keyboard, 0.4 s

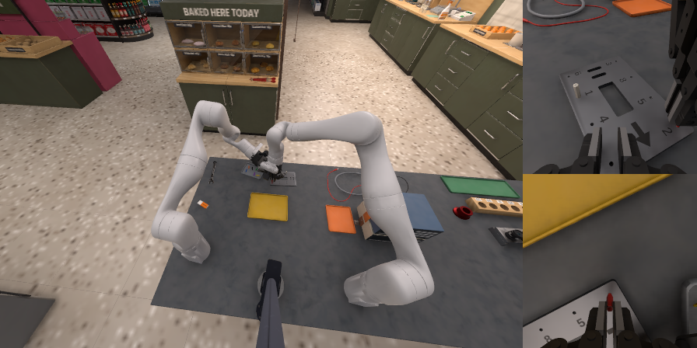R 65 771 583, -1 100 0, -86 -1 51, 5. L 64 792 655, 75 51 -42, -49 1 -87, 14. Camera 820, 0 78 62, 100 0 0

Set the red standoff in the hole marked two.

R> s1 e20 x5 L> x1
